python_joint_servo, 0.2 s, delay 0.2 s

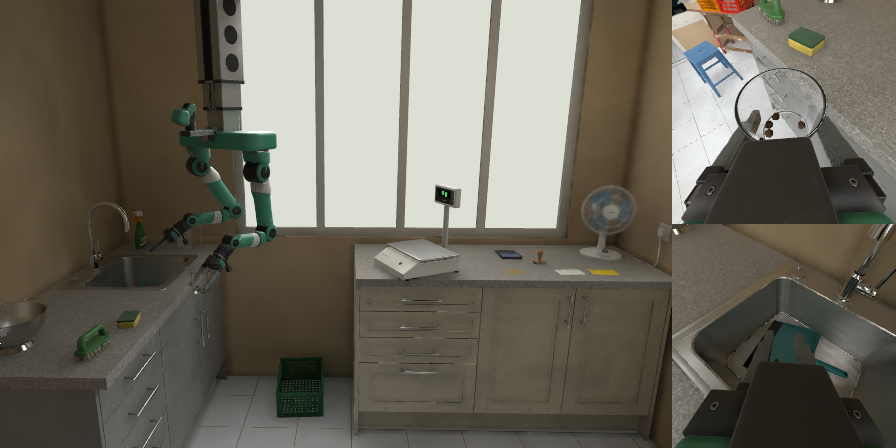R joints 22 -42 134 -2 -37 2, 239 -301 1022, 76 -33 -57, -39 -92 1, 30. L joints 0 -16 115 1 -46 -1, 383 200 993, 80 0 -60, 0 -100 0, 74. Torso joints 436. Base. Camera 1672 1751 1729, -81 -54 -24, -55 83 0
right.servo_j([0.383, -0.728, 2.340, -0.033, -0.644, 0.032])
right.gripper.move(0.030)
left.servo_j([0.006, -0.272, 2.014, 0.010, -0.810, -0.015])
left.gripper.move(0.074)
torso.move(0.436)
base.move(0.000, 0.000, 0.000)

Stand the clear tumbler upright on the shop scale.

right.servo_j([0.340, -0.768, 2.383, -0.015, -0.622, 0.016])
left.servo_j([0.006, -0.272, 2.017, 0.010, -0.812, -0.015])
left.gripper.move(0.064)
